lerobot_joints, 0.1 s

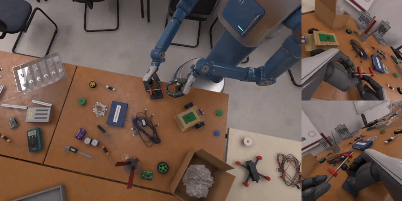R joints 0 23 -28 96 56 -23 31, 634 -23 817, 10 86 -50, 99 -11 1, 7, tips 21 50 176, 33 77 178, 9 80 178, -14 59 81, -31 59 73. L joints -13 12 -38 119 -40 -62 139, 559 21 887, 69 -55 -47, -44 -84 33, 25, tips 21 -43 176, 33 -90 178, 9 -90 178, -14 -57 94, -30 -55 84. Torso joints 534. Camera 869 260 1977, -14 -21 -97, -83 55 0
{"right_j1.pos": 0.1, "right_j2.pos": 23.2, "right_j3.pos": -28.4, "right_j4.pos": 95.7, "right_j5.pos": 55.9, "right_j6.pos": -22.5, "right_j7.pos": 31.3, "right_grip.pos": 5, "right_thumb_x.pos": 21.2, "right_thumb_y.pos": 49.8, "right_thumb_z.pos": 175.9, "right_index_x.pos": 33.4, "right_index_y.pos": 76.8, "right_index_z.pos": 177.8, "right_middle_x.pos": 8.6, "right_middle_y.pos": 79.5, "right_middle_z.pos": 177.7, "right_ring_x.pos": -13.9, "right_ring_y.pos": 58.5, "right_ring_z.pos": 80.8, "right_little_x.pos": -30.7, "right_little_y.pos": 58.7, "right_little_z.pos": 73.0, "left_j1.pos": -13.4, "left_j2.pos": 11.7, "left_j3.pos": -38.2, "left_j4.pos": 119.1, "left_j5.pos": -39.9, "left_j6.pos": -62.2, "left_j7.pos": 139.2, "left_grip.pos": 19, "left_thumb_x.pos": 21.3, "left_thumb_y.pos": -43.4, "left_thumb_z.pos": 176.3, "left_index_x.pos": 33.3, "left_index_y.pos": -89.9, "left_index_z.pos": 178.1, "left_middle_x.pos": 9.0, "left_middle_y.pos": -90.1, "left_middle_z.pos": 177.7, "left_ring_x.pos": -13.8, "left_ring_y.pos": -57.0, "left_ring_z.pos": 93.8, "left_little_x.pos": -30.4, "left_little_y.pos": -55.3, "left_little_z.pos": 84.1, "t1.pos": 534.4}

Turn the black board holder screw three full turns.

{"right_j1.pos": -2.0, "right_j2.pos": 21.2, "right_j3.pos": -25.7, "right_j4.pos": 96.7, "right_j5.pos": 51.8, "right_j6.pos": -23.0, "right_j7.pos": 33.5, "right_grip.pos": 0, "right_thumb_x.pos": 22.4, "right_thumb_y.pos": 64.6, "right_thumb_z.pos": 171.0, "right_index_x.pos": 32.4, "right_index_y.pos": 70.3, "right_index_z.pos": 174.7, "right_middle_x.pos": 8.2, "right_middle_y.pos": 71.9, "right_middle_z.pos": 174.4, "right_ring_x.pos": -14.2, "right_ring_y.pos": 59.8, "right_ring_z.pos": 80.2, "right_little_x.pos": -30.4, "right_little_y.pos": 59.2, "right_little_z.pos": 72.1, "left_j1.pos": -12.1, "left_j2.pos": 14.4, "left_j3.pos": -34.6, "left_j4.pos": 121.6, "left_j5.pos": -21.1, "left_j6.pos": -61.5, "left_j7.pos": 138.6, "left_grip.pos": 18, "left_thumb_x.pos": 21.3, "left_thumb_y.pos": -43.8, "left_thumb_z.pos": 176.4, "left_index_x.pos": 33.8, "left_index_y.pos": -89.6, "left_index_z.pos": 178.1, "left_middle_x.pos": 9.0, "left_middle_y.pos": -90.3, "left_middle_z.pos": 177.7, "left_ring_x.pos": -13.9, "left_ring_y.pos": -57.0, "left_ring_z.pos": 93.9, "left_little_x.pos": -29.8, "left_little_y.pos": -54.8, "left_little_z.pos": 83.5, "t1.pos": 534.4}
